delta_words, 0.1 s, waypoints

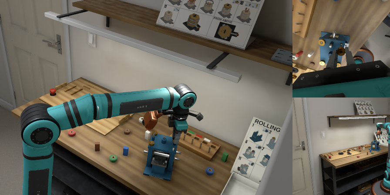R 204 800 951, 0 100 0, 15 0 -99, 24. Base. Camera 1014, 5 53 85, 100 -9 0

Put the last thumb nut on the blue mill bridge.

R left 1 down 21 close 24 B500500500
